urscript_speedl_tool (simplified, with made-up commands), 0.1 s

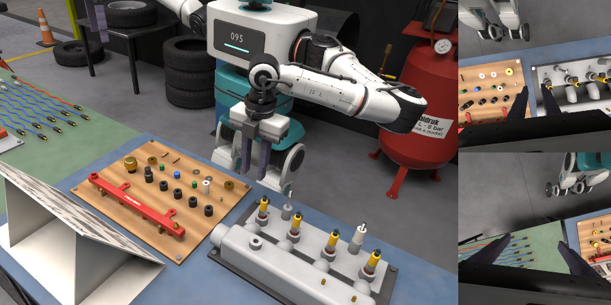R -442 343 1142, 0 100 0, 54 0 -84, 128. L 79 507 608, 0 100 -1, 82 -1 -57, 34. Base. Camera 651, 2 60 80, 100 -4 0

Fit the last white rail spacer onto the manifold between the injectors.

right: speedl(in_tool([0.000, 0.000, 0.000, 0.00, 0.00, 0.00]), a=5)
right: rq_move(0)
left: speedl(in_tool([-0.023, -0.227, 0.000, 0.00, 0.00, 0.00]), a=5)
left: rq_move(187)
set_base([0.000, 0.000, 0.00])
